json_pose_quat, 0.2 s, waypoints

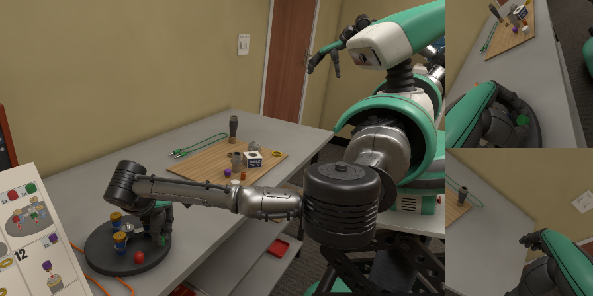R 395 -376 300, 0 0 -100, 100 0 0, 96, tips 15 -12 123, 21 106 124, 4 106 125, -13 107 122, -28 104 102. L 423 519 40, -1 -1 -100, -44 90 0, 12, tips 15 -30 124, 24 -55 126, 6 -57 126, -11 -43 56, -22 -42 51. Base. Camera 21 890 496, 51 -76 -40, -82 -57 4
{"right": {"position": [0.395, -0.376, 0.300], "rotation": [0.000, -0.707, -0.707, 0.000], "gripper": 0.096, "thumb": [0.015, -0.012, 0.123], "index": [0.021, 0.106, 0.124], "middle": [0.004, 0.106, 0.125], "ring": [-0.013, 0.107, 0.122], "little": [-0.028, 0.104, 0.102]}, "left": {"position": [0.423, 0.519, 0.040], "rotation": [0.005, 0.228, -0.974, 0.002], "gripper": 0.012, "thumb": [0.015, -0.030, 0.124], "index": [0.024, -0.055, 0.126], "middle": [0.006, -0.057, 0.126], "ring": [-0.011, -0.043, 0.056], "little": [-0.022, -0.042, 0.051]}, "base": [0.000, 0.000, 0.000]}

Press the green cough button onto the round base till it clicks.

{"right": {"position": [0.396, -0.376, 0.300]}, "left": {"position": [0.423, 0.519, 0.035], "rotation": [0.007, 0.228, -0.974, 0.002], "gripper": 0.000, "thumb": [0.016, -0.042, 0.121], "index": [0.022, -0.049, 0.124], "middle": [0.006, -0.052, 0.123], "ring": [-0.011, -0.043, 0.055]}}
